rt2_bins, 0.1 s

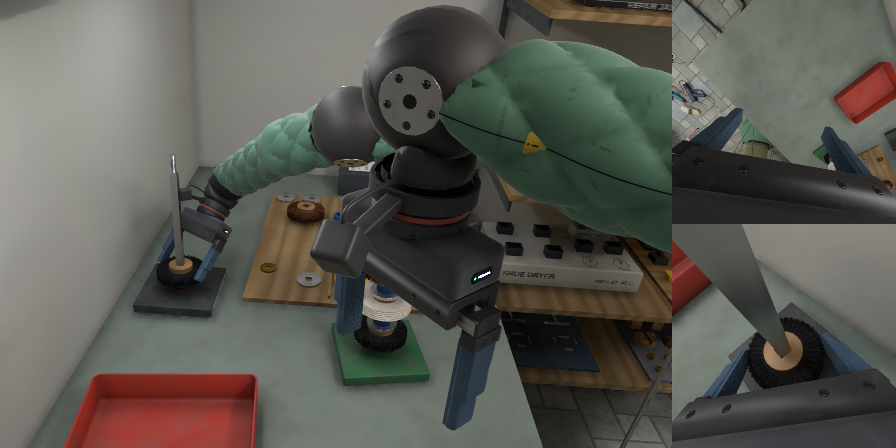R 660 -914 70, 68 22 -70, 31 -95 0, 99. L 826 -125 475, 0 0 -100, 0 -100 0, 110. Base. Camera 1091 112 777, -56 -68 -48, -79 61 6

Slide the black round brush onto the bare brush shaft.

0 128 128 128 128 128 128 0 128 128 128 128 128 128 0 128 128 128
